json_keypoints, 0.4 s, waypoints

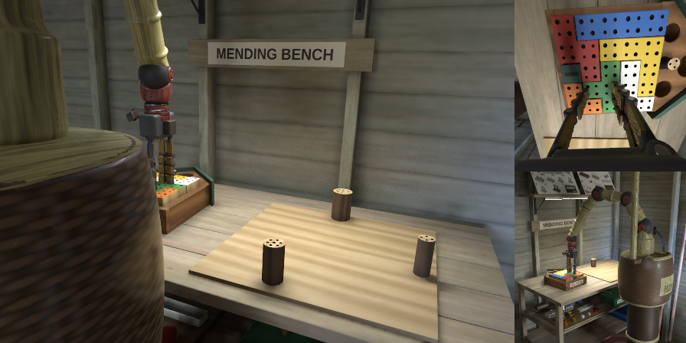R 579 217 950, 1 0 -100, 100 8 1, 48. Base. Camera -205 -421 1240, 88 39 -26, 41 -91 3
{"arm": {"points": [578.3, 217.0, 1069.9, 545.5, 214.8, 949.6, 613.4, 220.1, 950.3]}, "base": [0.0, 0.0, 0.000]}

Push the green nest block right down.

{"arm": {"points": [579.5, 214.4, 1069.1, 546.9, 212.4, 948.7, 614.8, 217.7, 949.5]}, "base": [-0.1, 0.0, 0.000]}
